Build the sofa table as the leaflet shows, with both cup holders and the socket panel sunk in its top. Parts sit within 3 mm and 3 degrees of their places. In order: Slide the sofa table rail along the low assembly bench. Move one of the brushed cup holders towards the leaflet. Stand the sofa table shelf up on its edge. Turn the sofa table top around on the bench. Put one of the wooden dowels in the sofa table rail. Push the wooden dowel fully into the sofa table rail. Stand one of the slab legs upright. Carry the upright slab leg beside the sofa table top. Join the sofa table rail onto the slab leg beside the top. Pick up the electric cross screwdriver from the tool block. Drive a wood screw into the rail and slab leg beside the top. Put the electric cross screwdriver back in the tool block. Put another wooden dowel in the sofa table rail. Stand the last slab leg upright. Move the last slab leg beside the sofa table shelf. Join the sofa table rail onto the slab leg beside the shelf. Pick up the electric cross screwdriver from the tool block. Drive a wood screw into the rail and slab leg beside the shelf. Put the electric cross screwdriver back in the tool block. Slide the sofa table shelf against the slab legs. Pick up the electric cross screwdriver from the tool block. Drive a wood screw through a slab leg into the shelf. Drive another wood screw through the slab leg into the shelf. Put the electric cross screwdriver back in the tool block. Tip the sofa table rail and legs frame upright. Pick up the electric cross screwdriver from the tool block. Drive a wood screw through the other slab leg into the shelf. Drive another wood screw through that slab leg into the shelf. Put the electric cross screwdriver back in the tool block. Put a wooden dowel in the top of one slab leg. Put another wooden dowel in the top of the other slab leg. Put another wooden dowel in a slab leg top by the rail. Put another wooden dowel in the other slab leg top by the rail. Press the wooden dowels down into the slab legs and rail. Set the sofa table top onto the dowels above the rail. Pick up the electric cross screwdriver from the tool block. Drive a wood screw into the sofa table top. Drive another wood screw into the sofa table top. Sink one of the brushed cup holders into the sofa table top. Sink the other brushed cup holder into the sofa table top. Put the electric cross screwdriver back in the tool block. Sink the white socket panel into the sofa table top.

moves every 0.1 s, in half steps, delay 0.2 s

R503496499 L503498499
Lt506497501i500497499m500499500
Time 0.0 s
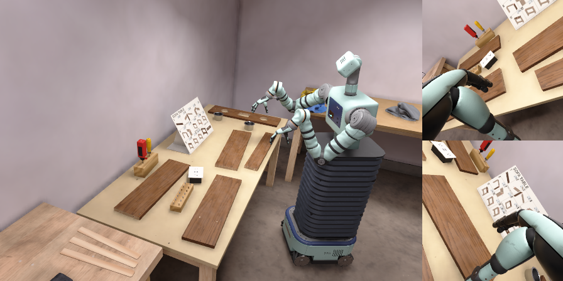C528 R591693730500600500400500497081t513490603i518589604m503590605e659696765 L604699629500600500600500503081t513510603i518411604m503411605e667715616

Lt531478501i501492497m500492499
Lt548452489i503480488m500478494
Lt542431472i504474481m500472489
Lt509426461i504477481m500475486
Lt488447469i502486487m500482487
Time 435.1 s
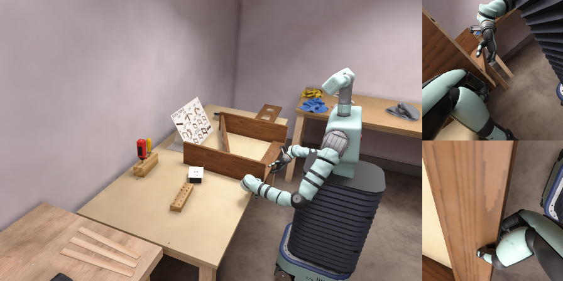C528 R602759651409502458501600501012t517527604i518552605m503552605e715737665 L578766602524595521464529411037t513514602i517465553m505464556e611721527

Lm498504498
L503496505m495507496
Lm494507494
R503494499 L504496501m495503496
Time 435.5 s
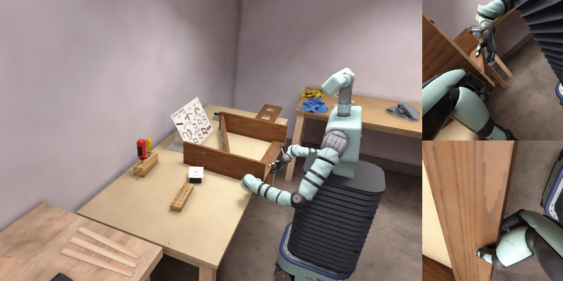C528 R602759652410502457501600501012t517527604i518552605m503552605e715737665 L578766602524595520464528411037t513514602i518465553m507464556e611721527

R504494499 L506496500m500499500
R509496499 L511496499m503497503
R515496501 L516496501500498500500m503497503
R518494502498498499500 L518496502
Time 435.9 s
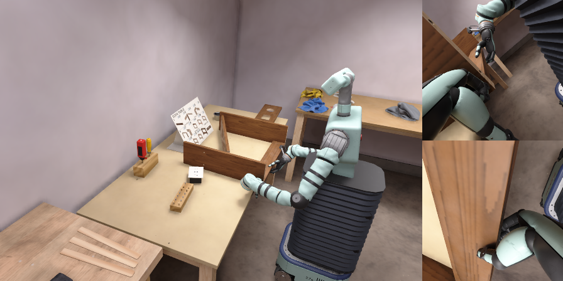C528 R602759652410502457501600501012t516527604i518552605m502552606e715737665 L579766603524595520463528411035t513514602i518465553m501469551e611721527

R520496504498496499500 L520496502500498500500
R520496504 L520496502m501498501
R518496504499498502500 L520498502500498500500
R518496504 L520498502500496500500m501497501
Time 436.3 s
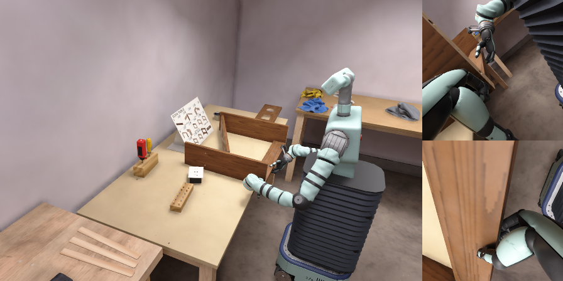C528 R605759652410502456502600500012t516527604i518552605m502552606e717736667 L582766603523595520465527411036t513514602i518465553m504467553e613722525

R518496504500498500500e513496517 L520496502m500498502
R518496504 L520496504m499499502
R518496504499498502500 L520496504500498500500m498501502
R515496501497498501500 L518496504m498502502
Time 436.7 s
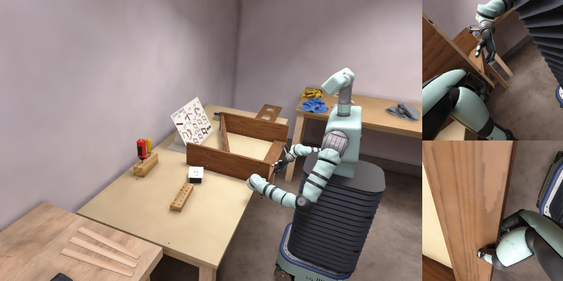C528 R608759653411502455501600501012t516527604i518552605m502552606e721735669 L586766603523595521467528410037t513514602i518465553m505465553e616723524

R511496499498498499500e504500493 L512498502m498503502
R508496501t503535481e502500488 L508498502m499502500
Lm501501499
Lm503498498
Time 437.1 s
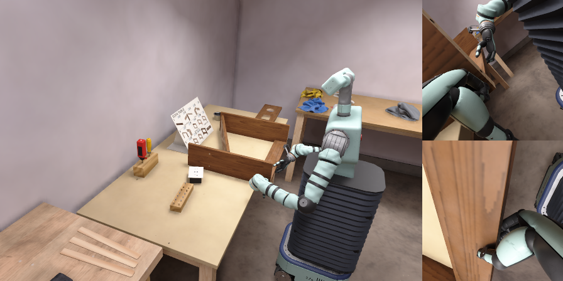C528 R610759653411502454502600500012t516527604i518552605m502552606e723735670 L589766604523595521468528410036t513514602i518465553m503467555e619723523

Lm504497498
L503496499m502498499
L501496498m500498500
L496496494499498502500m498500501
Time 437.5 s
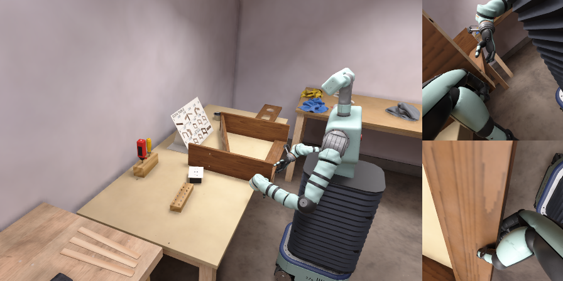C528 R611759653411502454502600500012t516527604i518552605m502552606e723735669 L589766604523595521467528410036t513514602i518465553m506466553e619723523

R503496499 L494496492
L494498492500498500500
L496498494
hold
